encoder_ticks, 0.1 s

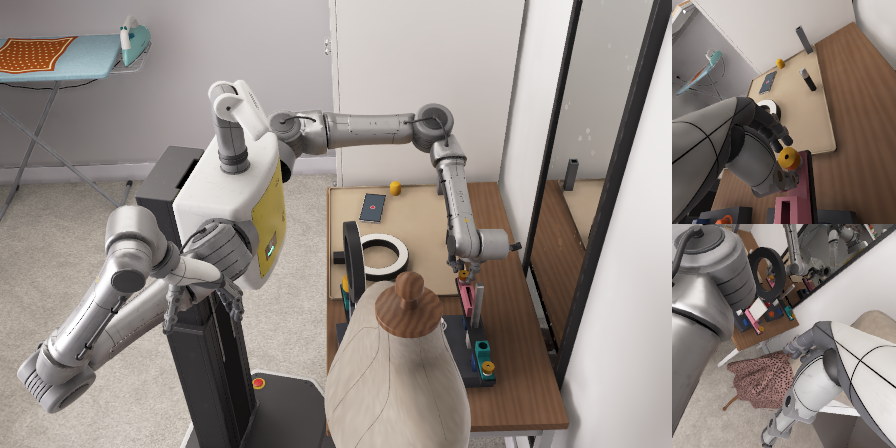R joints 125 147 -66 125 -46 113 158, 129 -428 570, -3 -22 -97, 76 63 -17, 104, tips 9 -10 133, 25 112 135, 7 113 135, -11 113 131. L joints 84 38 -97 94 101 -101 -164, 586 195 153, -2 0 -100, 59 -81 -1, 35, tips 14 -25 134, 26 -76 136, 6 -76 136, -11 -43 68. Torso joints 795. Base. Camera 588 -1190 1515, -19 73 -65, 98 22 -4
3466,3716,1297,3474,1520,3335,3847,104,9,-10,133,25,112,135,7,113,135,-11,113,131,2999,2482,947,3115,3194,904,186,35,14,-25,134,26,-76,136,6,-76,136,-11,-43,68,795,0,0,2048

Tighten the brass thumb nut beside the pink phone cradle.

3466,3716,1297,3475,1520,3335,3848,104,9,-10,133,25,112,135,7,113,135,-11,113,131,2995,2497,954,3125,3189,924,213,35,14,-25,134,25,-76,135,6,-75,136,-11,-43,71,795,0,0,2048
